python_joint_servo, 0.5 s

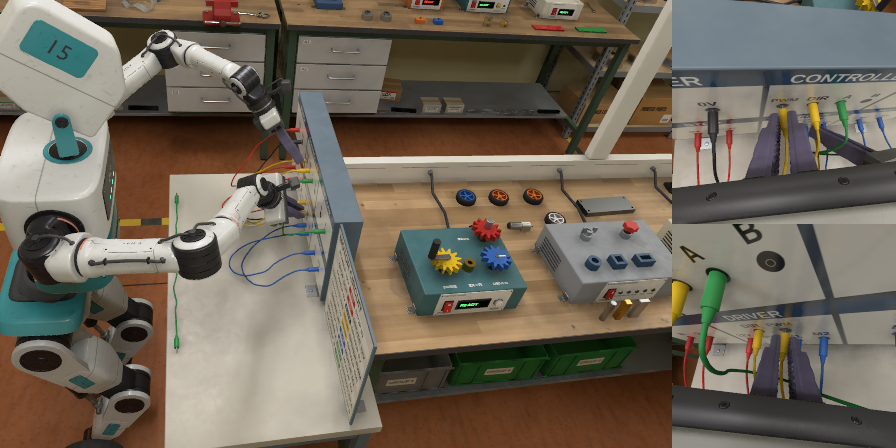R joints 105 18 -108 89 -108 42 -86, 621 48 119, 57 41 -71, 0 -87 -50, 11. L joints 118 39 -102 92 -88 64 -120, 621 145 238, 57 -22 -79, -1 -96 26, 11. Torso joints 318. Base. Camera 350 -1102 1204, 23 69 -68, 97 -19 13
right.servo_j([1.827, 0.320, -1.878, 1.552, -1.880, 0.741, -1.505])
right.gripper.move(0.011)
left.servo_j([2.054, 0.686, -1.772, 1.601, -1.544, 1.111, -2.103])
left.gripper.move(0.011)
torso.move(0.318)
base.move(0.000, 0.000, 0.000)

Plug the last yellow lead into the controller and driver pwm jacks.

right.servo_j([1.800, 0.296, -1.888, 1.463, -1.890, 0.725, -1.535])
right.gripper.move(0.000)
left.servo_j([2.020, 0.652, -1.778, 1.523, -1.572, 1.076, -2.134])
left.gripper.move(0.000)
